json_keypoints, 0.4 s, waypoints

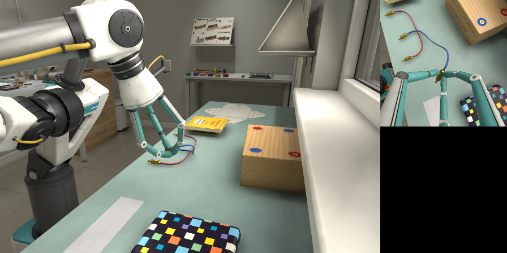R 551 -178 105, 20 38 -90, 59 -78 -20, 5, tips 0 -17 198, 4 2 199, -4 2 199. Base. Camera 738 -668 340, -26 91 -32, 96 27 0
{"arm": {"points": [526.6, -223.2, 213.1, 543.5, -168.1, 107.2, 558.1, -187.4, 102.3], "thumb": [0.0, -17.2, 198.3], "index": [4.1, 2.2, 198.5], "middle": [-3.7, 2.3, 198.9]}, "base": [0.0, 0.0, 0.000]}

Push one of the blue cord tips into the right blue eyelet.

{"arm": {"points": [531.2, -237.2, 211.1, 556.4, -157.6, 123.4, 581.0, -177.3, 118.5], "thumb": [0.0, -4.4, 194.0], "index": [-14.6, -8.1, 189.6], "middle": [14.9, -7.9, 190.1]}, "base": [0.2, 0.3, 0.000]}
